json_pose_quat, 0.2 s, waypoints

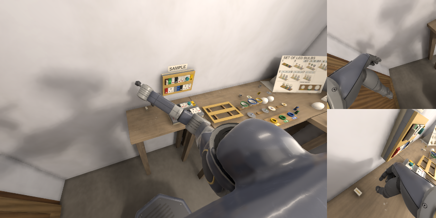R 605 -323 71, 28 4 -96, 15 -99 0, 9, tips 15 29 125, 16 63 126, 6 44 75, -10 40 66, -21 39 60. L 390 322 315, 0 0 -100, -100 0 0, 96, tips 15 12 123, 21 -106 124, 4 -106 125, -13 -107 122, -28 -104 102. Base. Head -35 45. Camera 101 -46 587, 58 -40 -70, -57 -82 0
{"right": {"position": [0.605, -0.323, 0.071], "rotation": [0.010, -0.987, -0.075, -0.144], "gripper": 0.009, "thumb": [0.015, 0.029, 0.125], "index": [0.016, 0.063, 0.126], "middle": [0.006, 0.044, 0.075], "ring": [-0.010, 0.040, 0.066], "little": [-0.021, 0.039, 0.060]}, "left": {"position": [0.390, 0.322, 0.315], "rotation": [0.001, 0.707, -0.707, -0.001], "gripper": 0.096, "thumb": [0.015, 0.012, 0.123], "index": [0.021, -0.106, 0.124], "middle": [0.004, -0.106, 0.125], "ring": [-0.013, -0.107, 0.122], "little": [-0.028, -0.104, 0.102]}, "base": [0.000, 0.000, 0.000], "head": [-0.604, 0.778]}

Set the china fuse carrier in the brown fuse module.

{"right": {"position": [0.634, -0.292, 0.069], "rotation": [-0.003, -0.986, 0.010, -0.169], "thumb": [0.015, 0.030, 0.125], "index": [0.015, 0.064, 0.126], "middle": [0.006, 0.044, 0.074], "ring": [-0.011, 0.040, 0.066], "little": [-0.021, 0.038, 0.060]}, "left": {"position": [0.390, 0.322, 0.314]}}
